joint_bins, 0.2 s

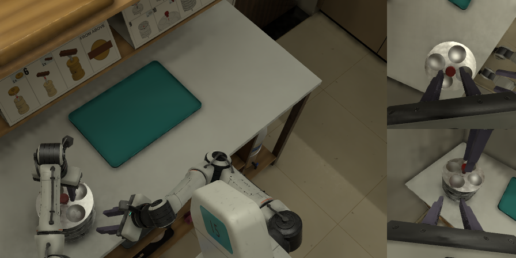R joints 71 10 -67 119 -138 97 60, 448 85 944, 56 35 -75, 53 -85 0, 46. L joints 94 13 -73 52 83 -106 166, 592 128 961, 0 -2 -100, -80 -61 1, 46. Torso joints 282. Base. Camera -70 395 2466, 33 -41 -85, -68 -73 10

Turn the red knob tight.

128 128 128 128 128 128 128 92 123 129 127 130 125 131 129 91 128 128 128 128
